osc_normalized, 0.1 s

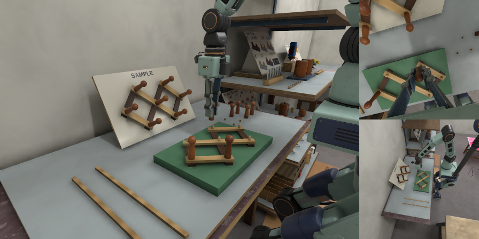R 402 121 844, 0 -1 -100, 1 -100 1, 19. Base. Camera 25 705 1073, 63 -69 -36, -74 -67 0

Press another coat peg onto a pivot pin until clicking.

[-0.001, 0.144, 0.012, 0.000, 0.000, 0.000, 1.00, 0.000, 0.000, 0.000]
